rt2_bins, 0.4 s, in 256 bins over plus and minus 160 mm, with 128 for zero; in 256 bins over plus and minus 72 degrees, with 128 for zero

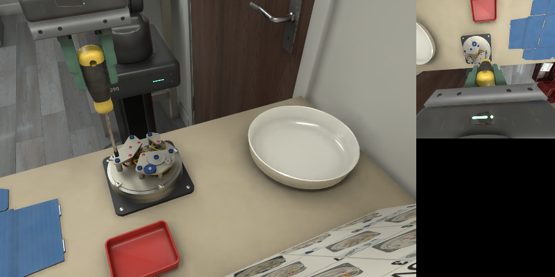R 565 -105 241, 0 0 -100, 5 -100 0, 32. Camera 975 -101 485, -68 27 -69, 36 93 1

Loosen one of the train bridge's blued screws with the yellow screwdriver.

0 128 128 124 128 128 128 254
